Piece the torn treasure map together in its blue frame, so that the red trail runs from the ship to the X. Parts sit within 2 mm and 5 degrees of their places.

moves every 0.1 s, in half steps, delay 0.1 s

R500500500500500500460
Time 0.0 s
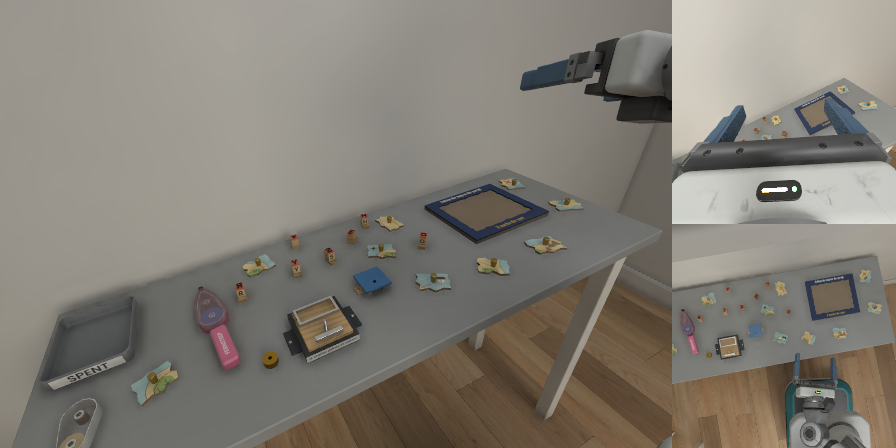C532 R568520363481528594597522513110e652461269

R489506501498498500460
R472516503496496499460
R449528506495492497460
R429540504493488496460
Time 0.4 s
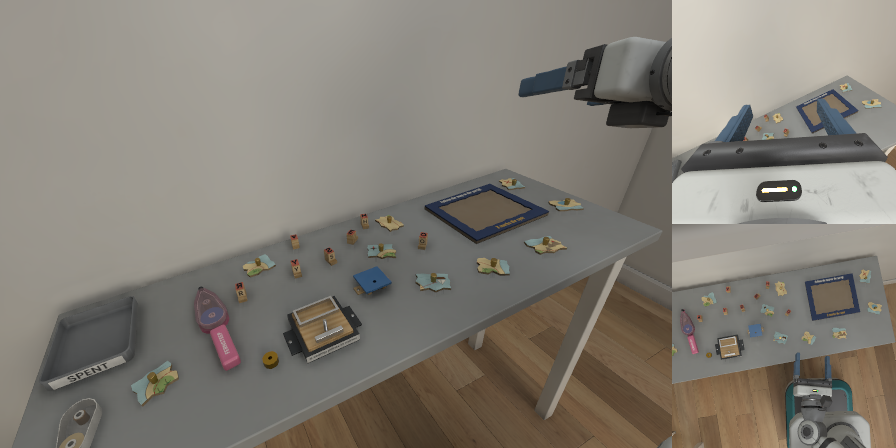C532 R564523363480530593597522514085e649460271

R416548505489486495460
R408552503489484493460
R406552503489484493461
R405552500489482493500
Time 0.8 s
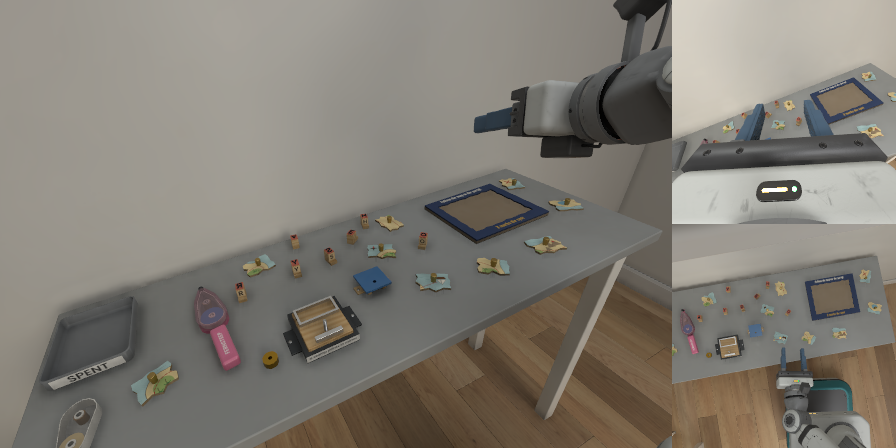C532 R546533364472537589596519522049e634457279

R405552500487482493500
R404552496488480491500
R403552494488478491500
R403552492490476491500
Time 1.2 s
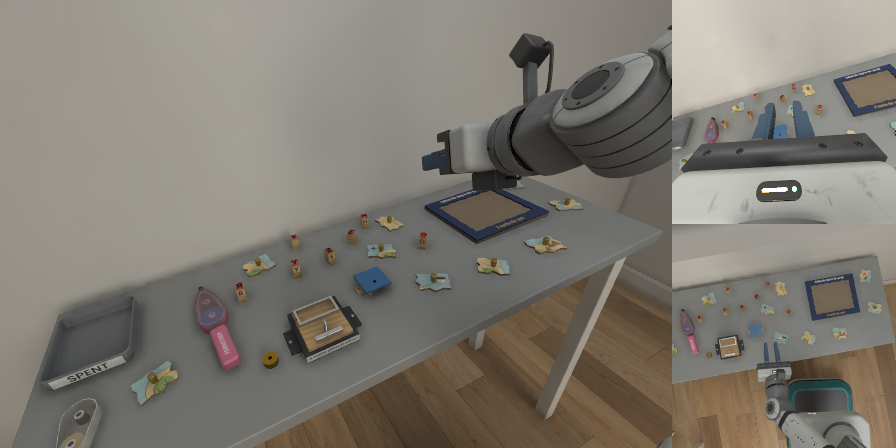C532 R529542364465545582594516532024e616457287

R403550492490472491500
R404550490488470489500
R404550488489466487500
R403550483489464487500
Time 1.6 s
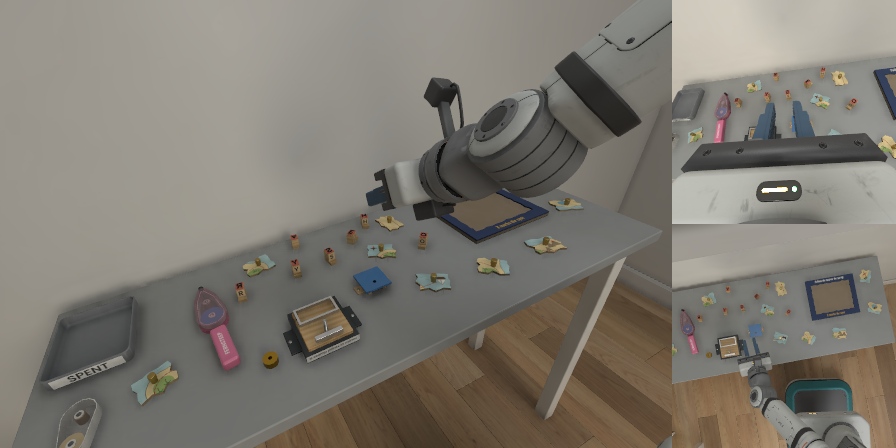C532 R506555362453555569586511550024e600461293

R402548481489458487500
R402548479491454485500
R402548479491448485500
R401546475493442486500
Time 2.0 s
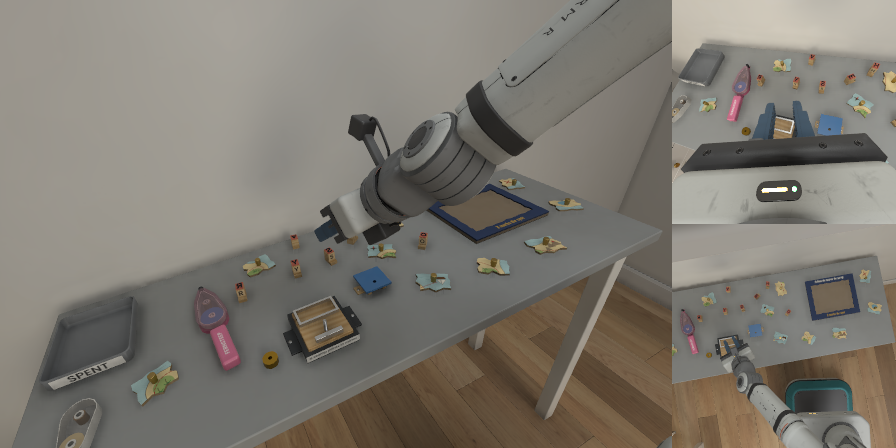C532 R486566358442565549568507573024e586466300

R406544474495440488500
R410540473496440491500
R414536472496438493500
R417534469498436493500
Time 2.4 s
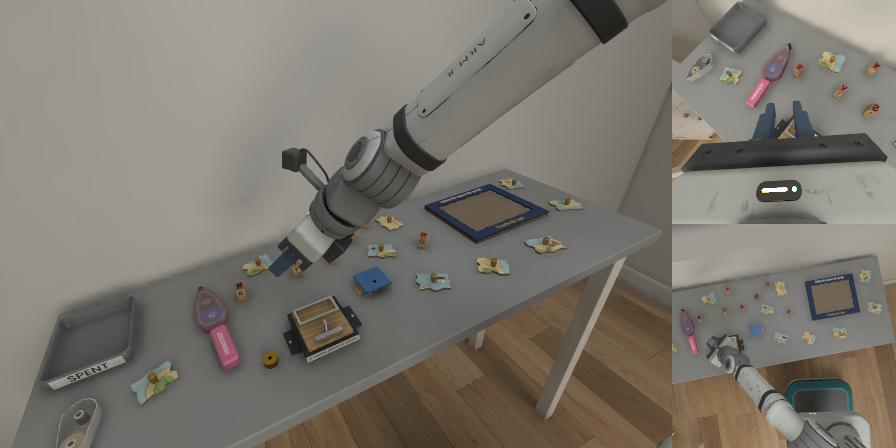C532 R466576352433572519533506594024e573475308

R420536467500434494500
R422536468501434496500
R422538468502436499500
R422540466504438499500
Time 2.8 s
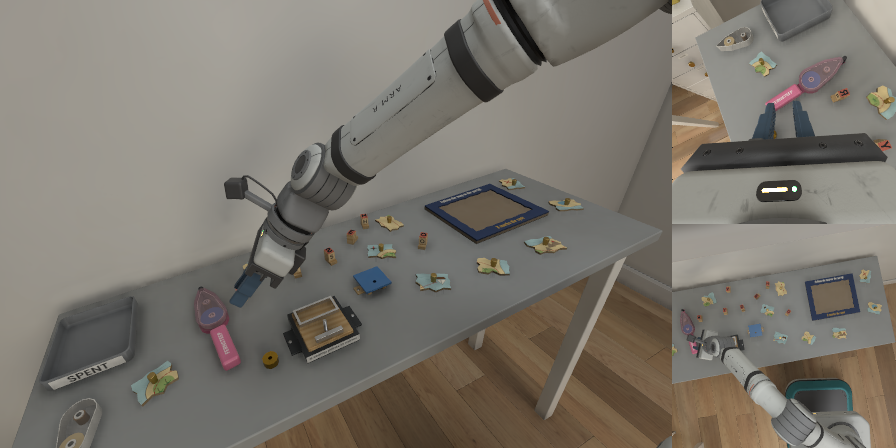C532 R450584345435575488488505599024e560489315

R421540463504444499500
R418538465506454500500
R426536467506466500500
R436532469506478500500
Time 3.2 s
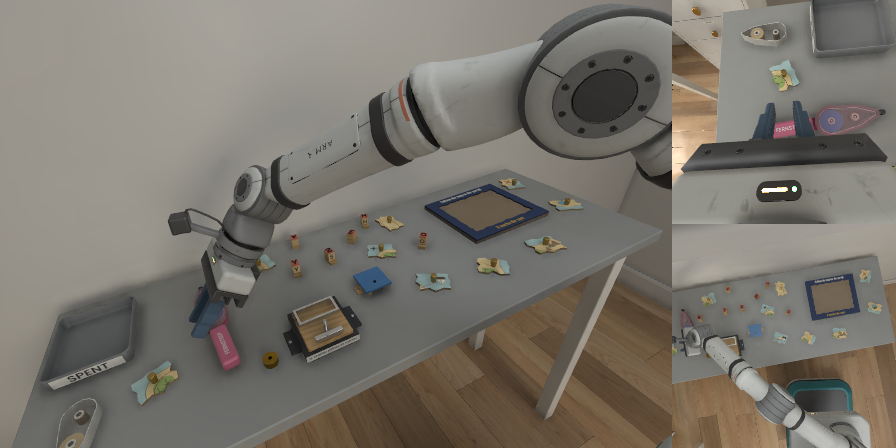C532 R435591339444577470455502589024e546510320

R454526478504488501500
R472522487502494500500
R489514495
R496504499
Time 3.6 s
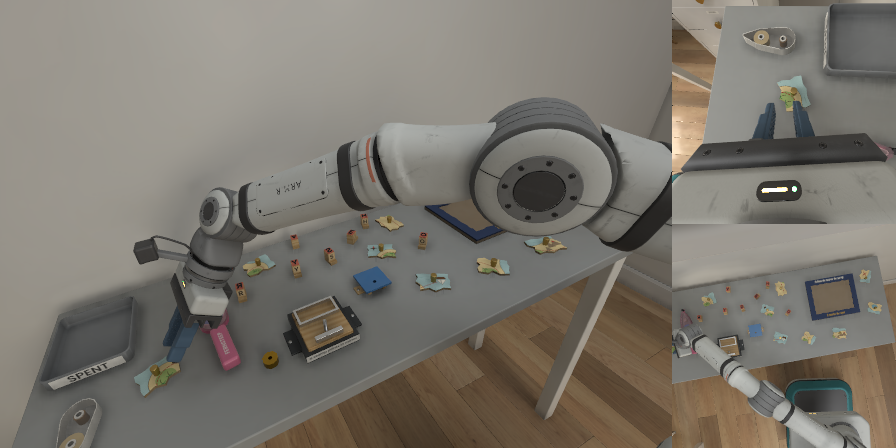C532 R425598334448578466445500583024e538526319

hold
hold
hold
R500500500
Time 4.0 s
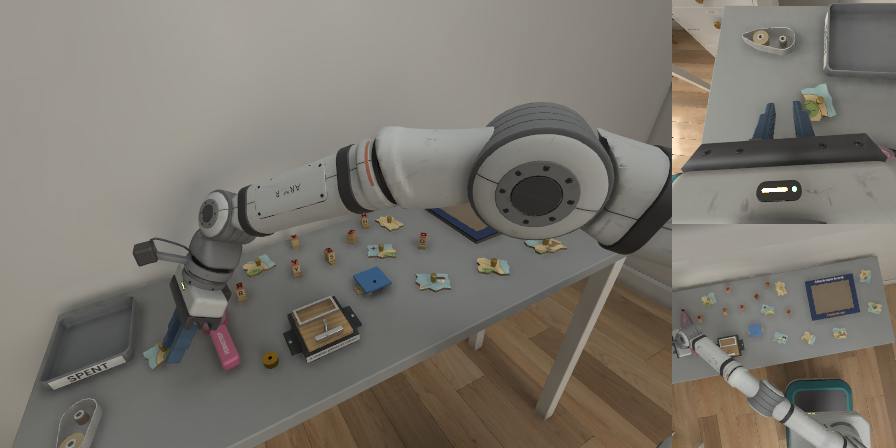C532 R425598334448578466445500584024e538527319

hold
R499500504500502500500
R491502520500514502500
R482504537499526504500
R476506554497536505500
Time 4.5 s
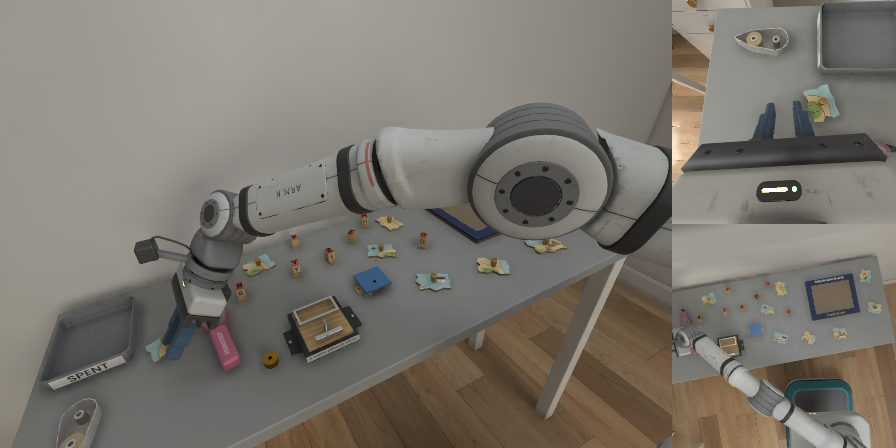C532 R423599336445578469451500587024e538528319

R474506561496542507500
R478506552499536506500
R485504533499524504500
R492500516501512502500
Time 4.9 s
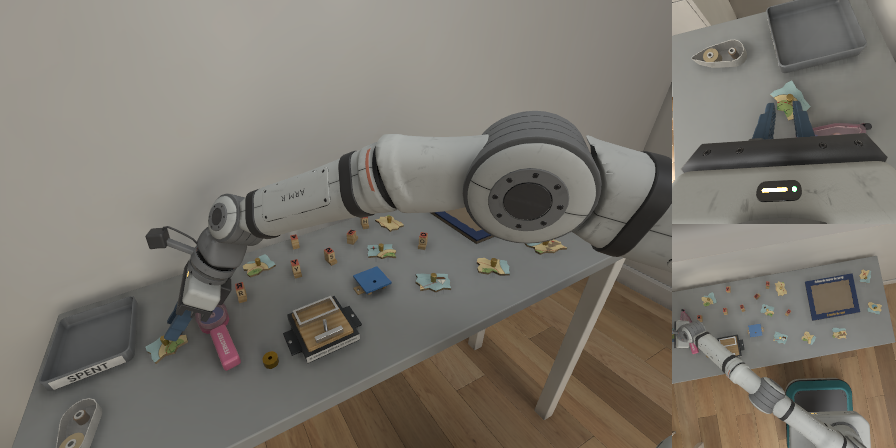C532 R419600347436575483474500597024e538530321

hold
hold
hold
R491512496
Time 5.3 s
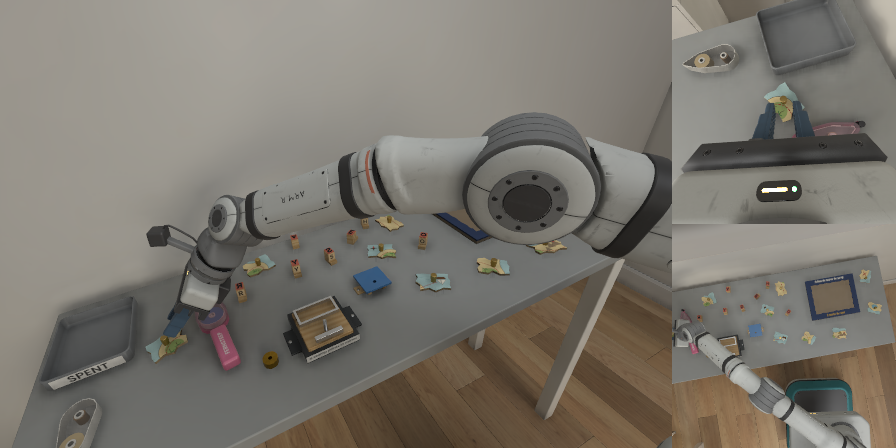C532 R418600349435574485478500597024e538530321

R481524493
R475532494
R478526496
R484518496
